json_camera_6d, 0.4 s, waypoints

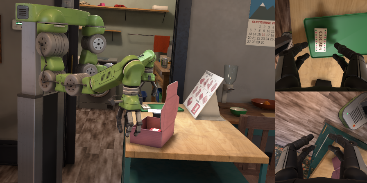R -37 155 1273, -7 98 19, -49 -20 85, 39, tips 18 -28 146, 18 28 147, -18 28 147, -18 -28 147. L 61 19 2177, -7 98 19, 98 3 20, 70, tips 18 43 147, 18 -43 147, -18 -43 147, -18 43 146. Base. Camera 1364, 6 -98 -18
{"right": {"position": [-0.037, 0.155, 1.273], "rotation": [-0.869, 0.037, -0.493, -0.490, -0.196, 0.849], "gripper": 0.039, "thumb": [0.018, -0.028, 0.146], "index": [0.018, 0.028, 0.147], "middle": [-0.018, 0.028, 0.147], "ring": [-0.018, -0.028, 0.147]}, "left": {"position": [0.061, 0.019, 2.177], "rotation": [-0.190, -0.200, 0.961, 0.980, 0.027, 0.200], "gripper": 0.070, "thumb": [0.018, 0.043, 0.147], "index": [0.018, -0.043, 0.147], "middle": [-0.018, -0.043, 0.147], "ring": [-0.018, 0.043, 0.146]}, "base": [0.000, 0.000, 0.000]}

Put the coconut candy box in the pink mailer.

{"right": {"position": [-0.037, 0.156, 1.273], "rotation": [-0.869, 0.038, -0.493, -0.490, -0.197, 0.849], "gripper": 0.040, "thumb": [0.018, -0.028, 0.147], "index": [0.018, 0.028, 0.147], "middle": [-0.018, 0.028, 0.147], "ring": [-0.018, -0.028, 0.147]}, "left": {"position": [0.056, 0.099, 2.192], "rotation": [-0.191, -0.188, 0.963, 0.979, 0.030, 0.200], "gripper": 0.068, "thumb": [0.018, 0.042, 0.147], "index": [0.018, -0.042, 0.147], "middle": [-0.018, -0.041, 0.147], "ring": [-0.018, 0.041, 0.146]}, "base": [0.000, 0.000, 0.000]}
